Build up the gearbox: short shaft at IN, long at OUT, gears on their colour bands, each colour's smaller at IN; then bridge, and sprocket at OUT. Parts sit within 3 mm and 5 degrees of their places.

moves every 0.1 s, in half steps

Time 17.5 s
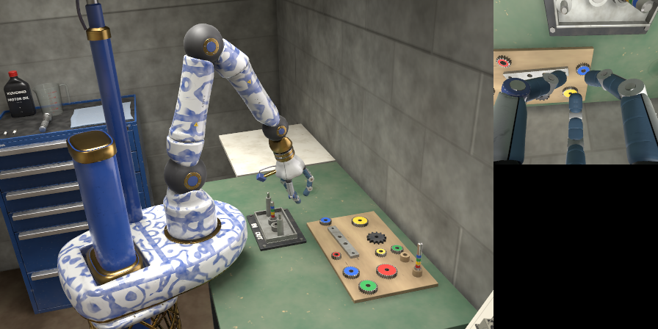C524 R529683584526596514528479594026t500479647i518511647m482510646e469557554

R587494431494502489500
R586496428494502489500
R588496429493502491500
R588498429493504491500
R586500433491502490500
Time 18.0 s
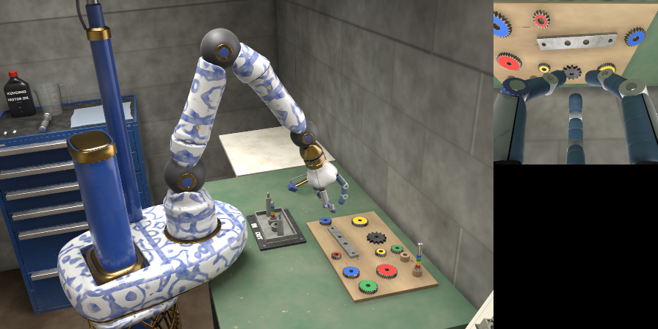C524 R553682564534594508528482594027t500478647i519511647m481511646e479560550

R587500431491502490500
R587502431493502491500
R587502431493502491500
R586502433494502493500
R586504433494502500500
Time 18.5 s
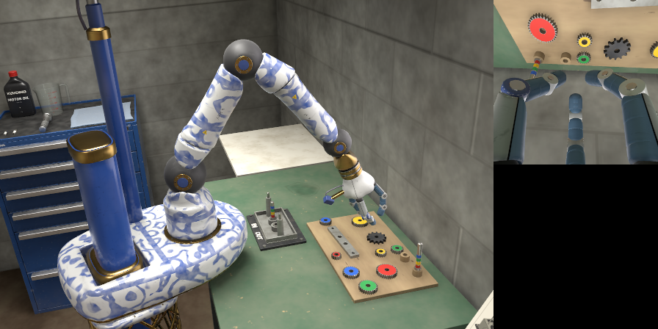C524 R576683545540592502528486595027t500478647i519511647m481511646e493566543

R588506433493502512500
R589506436495502524500
R583508440499500532500
R575510445501500537500e587594480
R557512458501500537500
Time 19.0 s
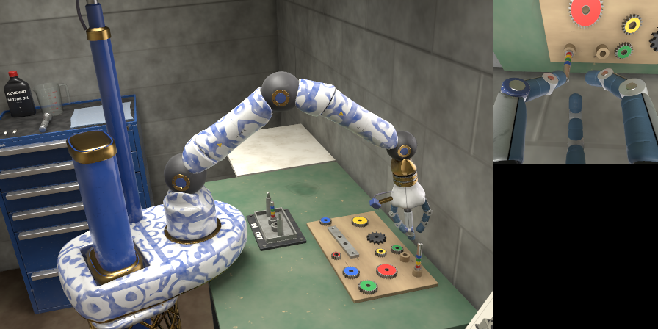C524 R597686528513599499531497595027t500478647i519511647m481511646e514585536

R540514475502500533500
R520508486501500520500
R506502496500500506500
hold
hold
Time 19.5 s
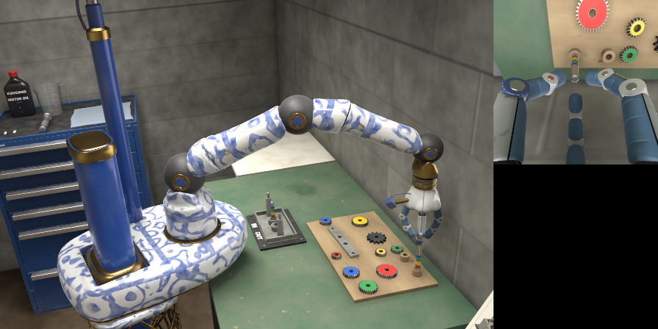C524 R600687526500600500531500595027t500478647i519511647m481511646e523600535

R502506501
R502516501
R500526500
R500534500
R500536500
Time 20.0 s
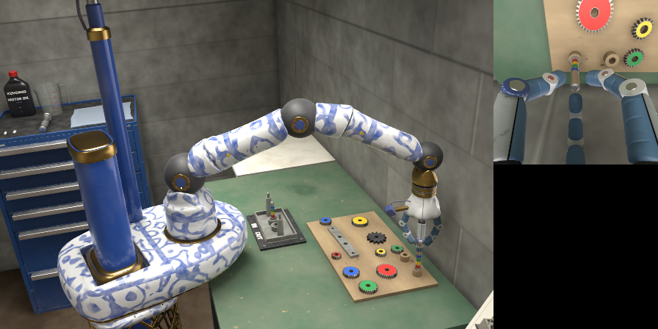C524 R601694526500600500531500595027t500478647i519511647m481511646e525602535

R500534500t500503500i497498500m502499500
R500528500t500505500i495497500m504498500
R500518500t500505500m504498500
R500508500t500505500i495497500m504498500
Rt500505500i495497500m504498500
